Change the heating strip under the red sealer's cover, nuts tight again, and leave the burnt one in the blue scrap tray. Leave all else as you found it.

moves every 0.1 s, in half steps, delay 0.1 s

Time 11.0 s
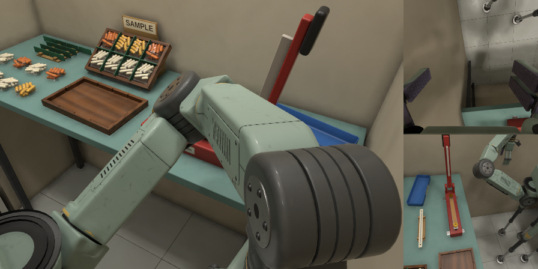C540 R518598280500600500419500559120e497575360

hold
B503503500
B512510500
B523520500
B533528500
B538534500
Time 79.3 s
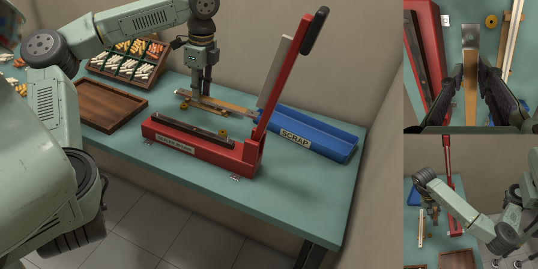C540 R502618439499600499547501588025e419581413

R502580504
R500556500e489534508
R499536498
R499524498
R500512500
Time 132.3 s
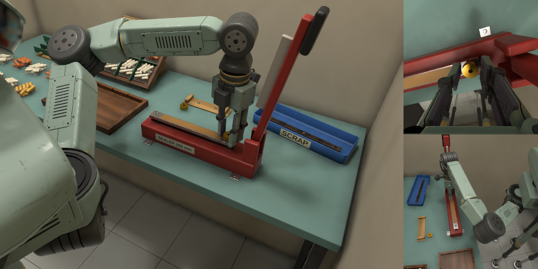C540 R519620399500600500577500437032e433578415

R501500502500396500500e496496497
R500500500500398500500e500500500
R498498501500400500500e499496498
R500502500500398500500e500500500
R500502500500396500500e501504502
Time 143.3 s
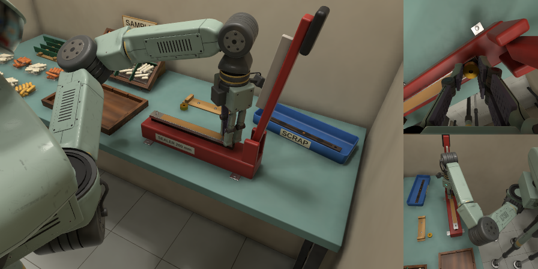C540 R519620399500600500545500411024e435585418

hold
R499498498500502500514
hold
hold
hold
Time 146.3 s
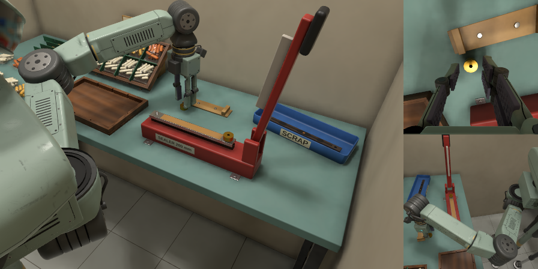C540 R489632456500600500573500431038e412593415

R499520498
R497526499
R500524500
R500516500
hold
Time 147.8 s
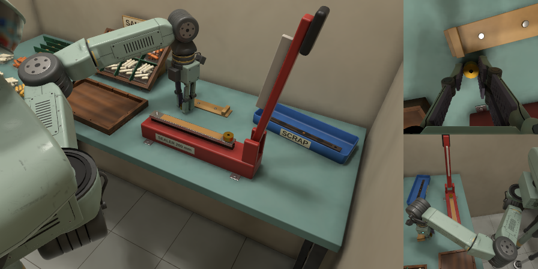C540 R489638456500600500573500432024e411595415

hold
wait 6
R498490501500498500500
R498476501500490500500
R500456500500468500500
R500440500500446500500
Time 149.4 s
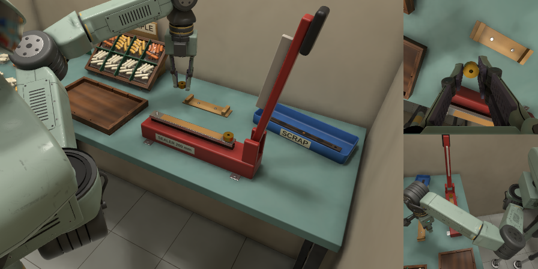C540 R487615453500600501600500505024e413580410

R457480418497414499500e441508474
R453494410497420499500e434512469
R452498408498424501500e435506462
R457508418498436501500e444510466
R468516438498452501500e456510471
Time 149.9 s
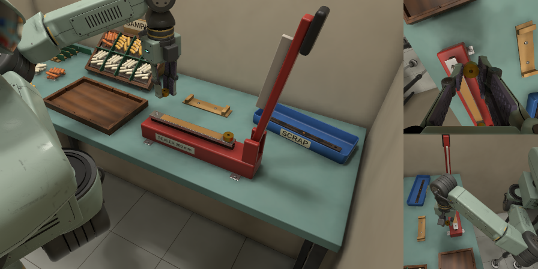C540 R476611431500600501570499571024e398579401

R481524463497470499500e471504479
R491526482497486499500e483496484
R497518495e494496492
hold
hold
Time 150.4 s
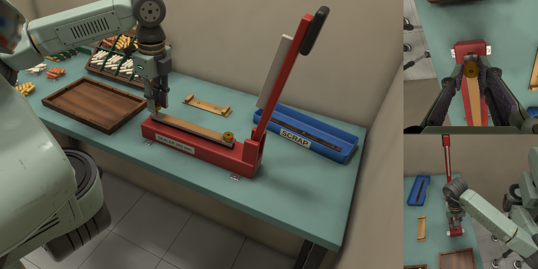C540 R473616424500600500556500583024e390580396

hold
R500502500
R500508500
R500512500
R501512502
R501510502
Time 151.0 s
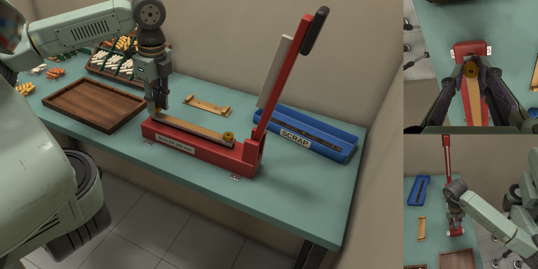C540 R473618424500600500556500583024e390580396

R500510500
R500508500
hold
hold
R500502500500546500500
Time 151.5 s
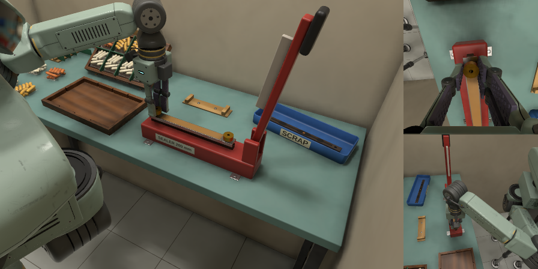C540 R473619424500600500556500583024e390581396

R500502500500592500500e504526516
R500502500500614500500e503524514
R500502500500612500500e500506504
R500502500500616500500e500506504
R500502500500616500500e501504502
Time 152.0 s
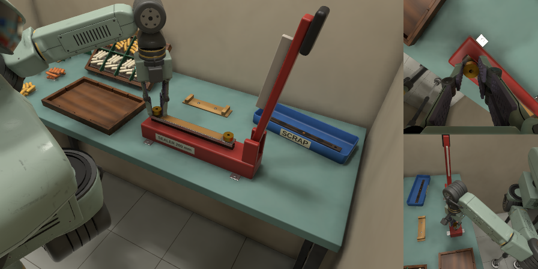C540 R473619424500600500599500515024e390585399

R500502500500614500500e501496497
R500502500500614500500e500500500
R500502500500612500500e501502502
R500502500500614500500e498496496
R500502500500614500500e500500500
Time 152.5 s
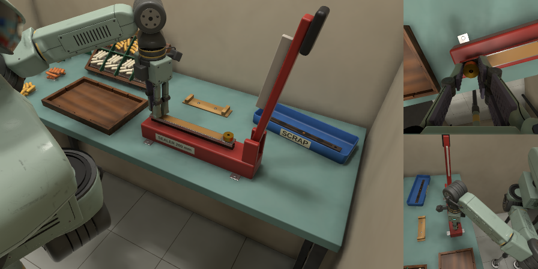C540 R473619424500600500563500422024e391585399

R500502500500614500500e501504502
R500502500500614500500e501504502
R500502500500614500500e500500500
R499502498500614500500e499498498
R499502498500612500500e499498498
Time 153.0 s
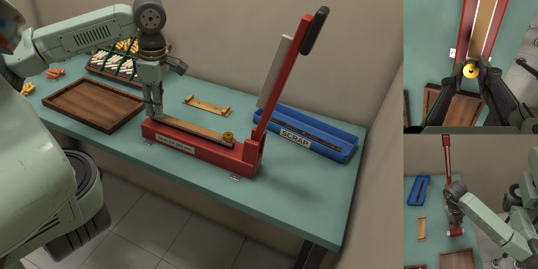C540 R473619424500600500464500407024e390585399

R499502498498614501500e500500500
R499502498498614501500e500500500
R499502498500616500500e500500500
R499502498500612500500e500508504
R498502501498614501500e501502502
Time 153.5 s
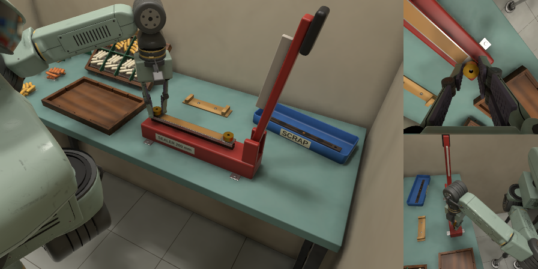C540 R473620424500600500401501484024e390585399

R498502501498614501500e500494496
R498500501500614500500e500502500
R498502501500606500510
R498502501500572500508
R500500500500524500500
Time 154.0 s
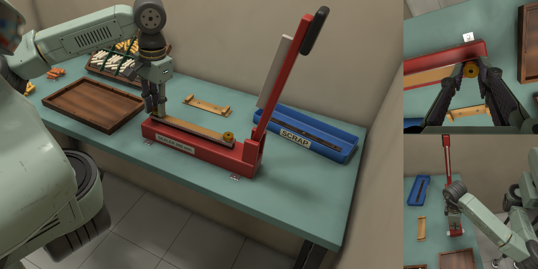C540 R473620424500600500431500573027e391588400

R500498500500462500500e495476487
R500500500501412502500
R499500498500390500500
R500500500502386499500e496470479
R500498500502384499500e499492494
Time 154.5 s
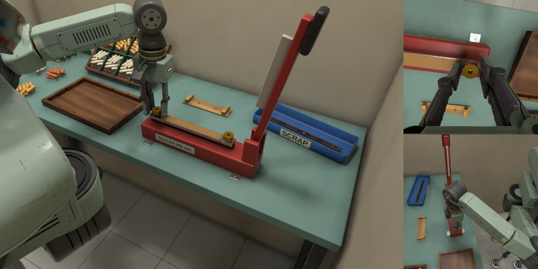C540 R473620424500600500401500514032e390581396

R500500500500388500500e501496497
R500500500500388500500e500500500
R500500500500386500500e499504503
R500500500500386500500e499504503
R500500500500386500500e500500500
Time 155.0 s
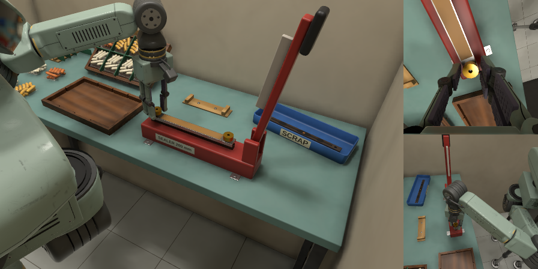C540 R473620424500600500430500429032e390581396

R500500500500386500500e500502500
R500500500500386500500e499500498
R500500500500386500500e499498498
R500500500500386500500e500500500
R500500500500386500500e500500500
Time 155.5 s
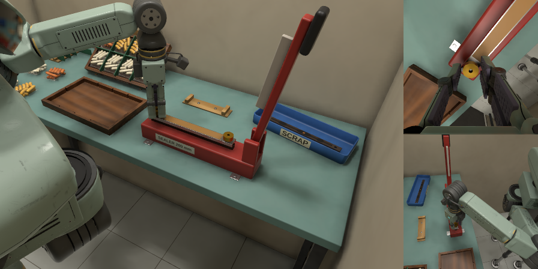C540 R473620424500600500526500404032e390581396

R500500500501386502500e500500500
R500500500501388502500e501500502
R500500500500388500500e500500500
R500500500500386500500e499498498
R500500500500384500500e500500500
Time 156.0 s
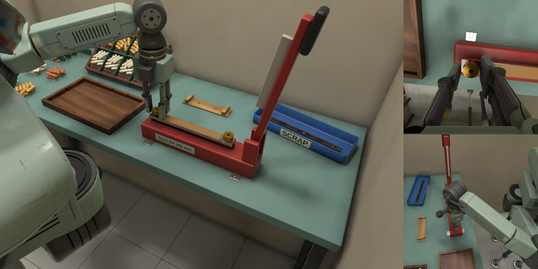C540 R473620424500600500599500484032e390581396

R500500500500386500500e500500500
R500500500500386500500e500500500
R500500500501384502500e502504504
R500500500501392502487e501496497
R500500500500432500500
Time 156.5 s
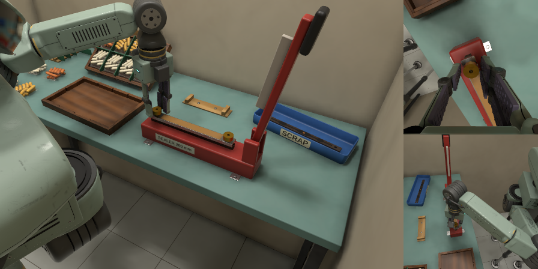C540 R473620424500600500571500570032e390581396

R500500500500470500500
hold
R500500500500510500500
R500500500500550500492
R500500500500590500500
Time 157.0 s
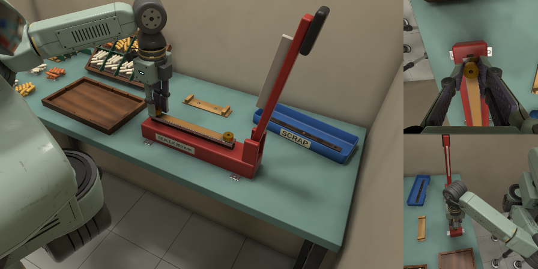C540 R473620424500600500566500575024e390581396

R500500500500610500500e501532520
R500500500499614498500e501518511
R500500500499612498500e499506503
R500500500500614500500e498496496
R500500500500614500500e500500500
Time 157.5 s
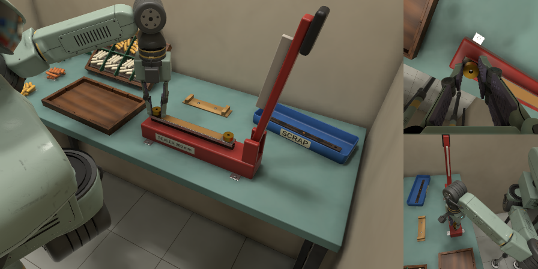C540 R473620424500600500600500494024e391586399

R499500498500616500500e500502500
R499500498500612500500e498496496
R499500498500612500500e500500500
R499500498498612501500e501502502
R499500498498614501500e500500500
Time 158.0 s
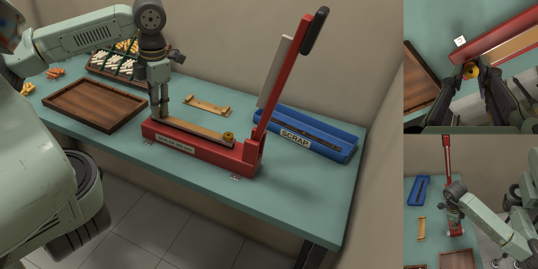C540 R473620424500600500545500411024e390585399

R499500498498614501500e500500500
R497500499500614500500e499498498
R497500499498612501500e499498498
R497500499498614501500e500498500
R498500501500612500500e499498498
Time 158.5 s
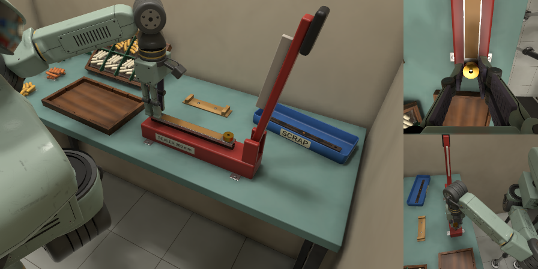C540 R473620424500600500446500416024e390585399

R498500501500614500500e499498498
R498500501500616500500e502506504
R498500501500614500500e501502502
R498500501500614500500e501494497
R498500501500616500500e500500500
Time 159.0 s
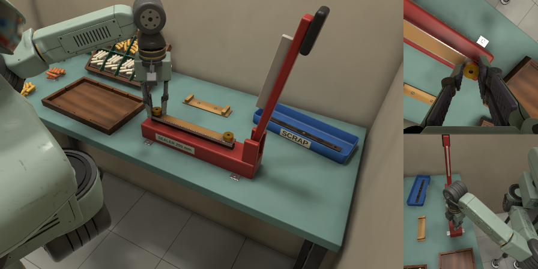C540 R473620424500600500401500515024e390585399

R498500501500612500500e503500501
R498500501500606500500e504510507
R498500501500568500500
R500500500500524500500
hold
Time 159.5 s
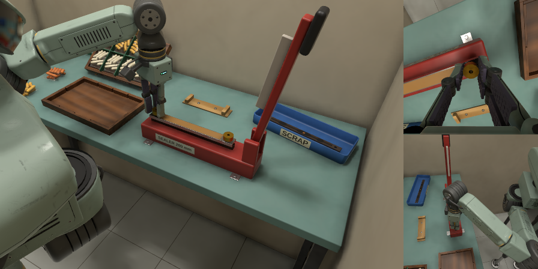C540 R473620424500600500435500576024e391587400

hold
R500500500500502500510
R500500500500496500508
R501500502500458500500
R500500500500414500500e495456473
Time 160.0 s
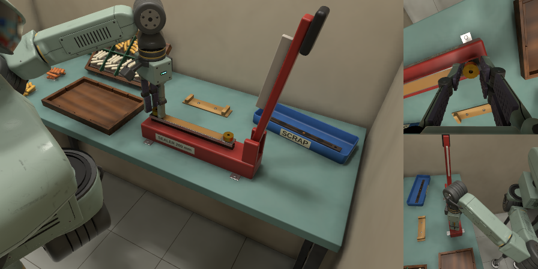C540 R473620424500600500432500573034e391588400

R498500501500392500500e496460475
R498500501500386500500e498474483
R500500500500384500500e500494496
R500500500500384500500e499504503
R500500500500384500500e502504504
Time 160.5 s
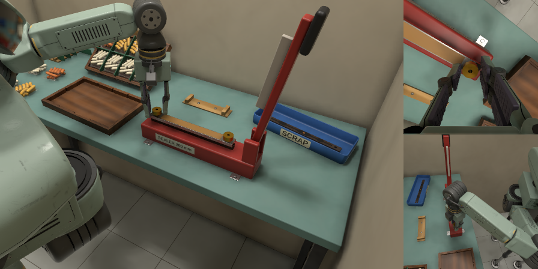C540 R473620424500600500401500483032e390580396

R500500500500386500500e500500500
R500500500500388500500e501502502
R500500500500386500500e500500500
R500500500500388500500e502498499
R500500500501386502500e500500500
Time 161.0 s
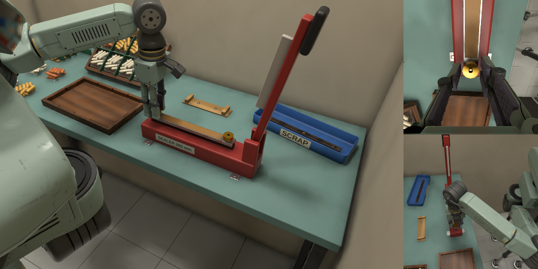C540 R473620424500600500464500407032e390581396

R500500500501384502500e501500502
R500500500500386500500e500500500
R500500500500384500500e500502500
R500500500500388500500e499500498
R500500500500388500500e499498498
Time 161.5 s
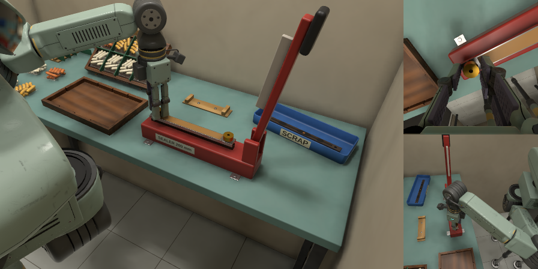C540 R473620424500600500564500423032e390581396

R500500500500386500500e500500500
R500500500500384500500e500500500
R500500500501384502500e500498500
R500500500501386502500e501500502
R500500500500386500500e501502502
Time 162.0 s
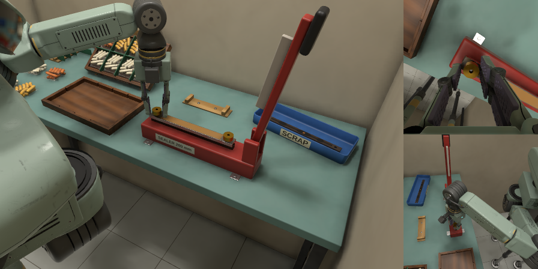C540 R473620424500600500599500516032e390580396

R500500500500386500500e498504501
R500500500500392500487e499500498
R500500500500428500500
R500500500500470500500
R500500500500494500500
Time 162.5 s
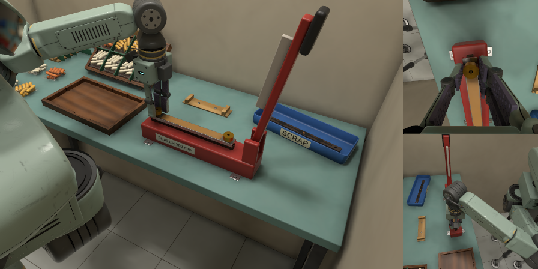C540 R473620424500600500555500584025e390580396

R500500500500512500500
R500500500500550500492
R500500500500590500500
R500500500500610500500e503528519
R502500499500612500500e501508506
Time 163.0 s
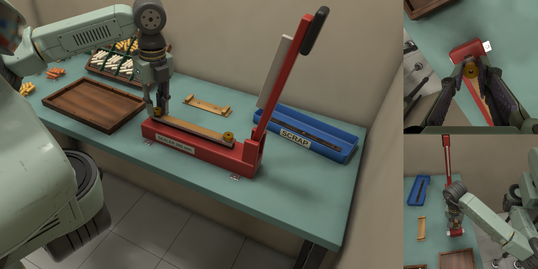C540 R473620424500600500585500552024e390584398

R500500500500614500500e500500500
R500500500500614500500e499498498
R500500500500612500500e499498498
R499500498500616500500e502506504
R499500498500614500500e501504502
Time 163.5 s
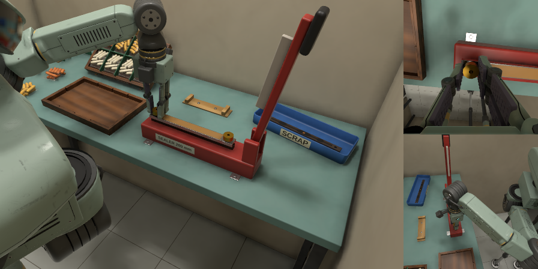C540 R473620424500600500589500453024e390585399

R499500498498612501500e498494496
R499500498498612501500e500500500
R499500498498612501500e500500500
R499500498498614501500e498494496
R497500499498614501500e500500500
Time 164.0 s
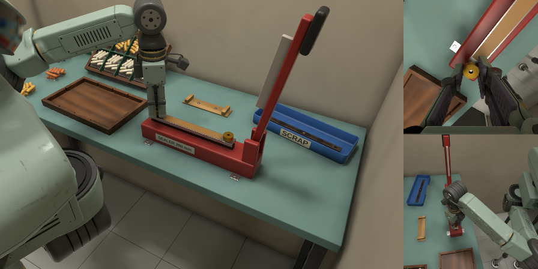C540 R473620424500600500505500400024e390586399

R497500499498614501500e500500500
R497500499498616501500e500508504
R497500499500614500500e501504502
R498500501500612500500e500492496
R498500501500612500500e500498500
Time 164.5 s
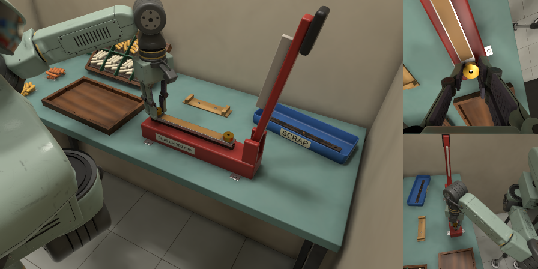C540 R473620424500600500417500444024e390586399

R498500501500616500500e501502502
R498500501500616500500e501502502
R498500501500614500500e502498499
R498500501500612500500e499498498
R498500501500606500500
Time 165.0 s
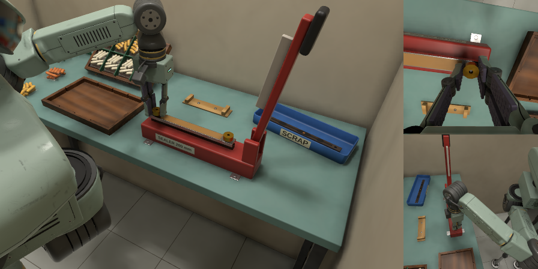C540 R473620424500600500410500543024e390586399

R498500501500570500500e504518512
hold
hold
hold
R501500502500502500510
R501500502500496500508
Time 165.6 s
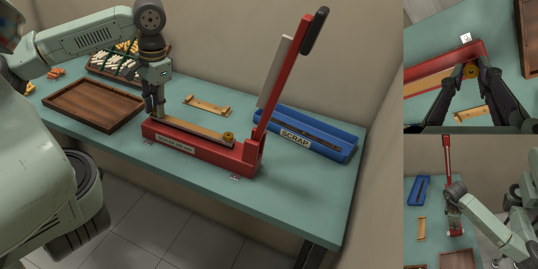C540 R473620424500600500435500576024e391588400

R500500500500456500500
R499500498500412500500
R500498500500392500500
R500500500500388500500e498472483
R500500500500384500500e499492494
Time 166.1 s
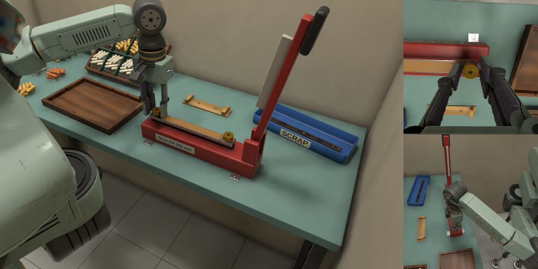C540 R473620424500600500406500535032e390582397

R500500500500384500500e499498498
R500500500500384500500e500500500
R500500500500388500500e500508504
R500500500500386500500e500502500
R500500500500384500500e501496497
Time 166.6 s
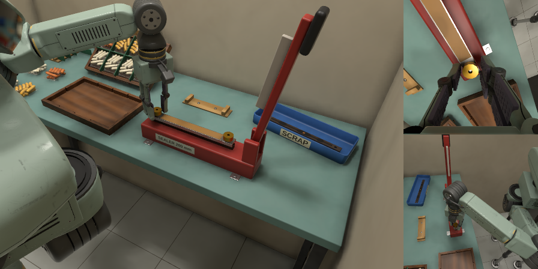C540 R473620424500600500423500437032e390581396

R498500501501386502500e501502502
R500500500500386500500e499498498
R501500502500388500500e499496498
R500500500500384500500e499504503
R500500500500384500500e500500500
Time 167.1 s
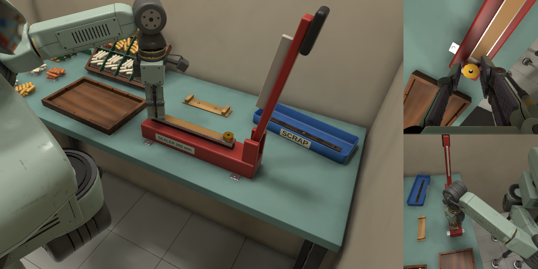C540 R473620424500600500526500403032e390581396

R500500500500386500500e501498497
R500500500501388502500e501502502
R500500500500386500500e502504504
R500500500500386500500e499498498
R499500498500384500500e500502500
